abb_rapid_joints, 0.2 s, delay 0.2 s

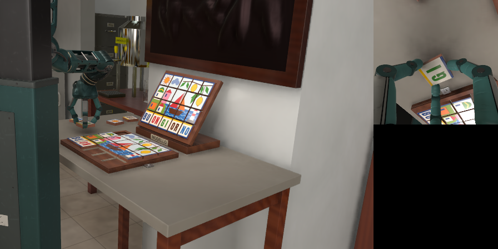R joints 20 -12 100 39 -99 75, 293 -7 839, 0 0 -100, -6 -100 0, 54, tips 0 -36 152, 28 16 151, -33 19 152. Torso joints 822. Base. Camera -957 -653 1195, 95 19 -24, 21 -97 6
MoveAbsJ [20.4,-12.0,99.7,38.6,-99.3,75.3], vmax, fine, tool0;
g_MoveTo 54.4;
Set_thumb [0.0,-36.1,152.2];
Set_index [28.0,16.2,151.0];
Set_middle [-32.9,19.0,152.2];
Set_torso [821.6];
Set_base [0.0,0.0,0.0];

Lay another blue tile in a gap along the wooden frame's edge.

MoveAbsJ [35.3,-18.1,108.6,39.8,-97.3,82.3], vmax, fine, tool0;
g_MoveTo 39.4;
Set_thumb [0.0,-26.0,149.5];
Set_index [20.0,11.2,149.0];
Set_middle [-20.5,11.4,148.6];
